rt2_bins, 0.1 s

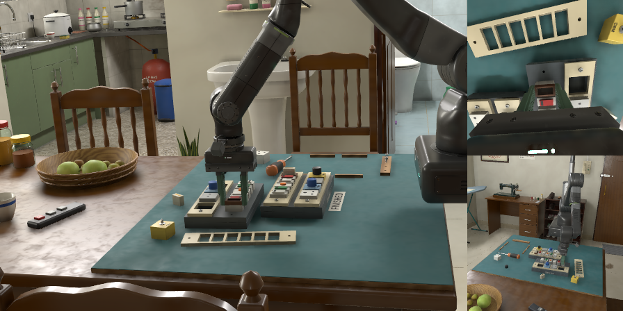R 584 60 65, 0 0 -100, 100 -1 0, 39. Base. Camera 270 1503 573, 20 -94 -26, -98 -19 -7

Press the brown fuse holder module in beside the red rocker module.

0 128 128 125 128 128 128 254 128 128 128
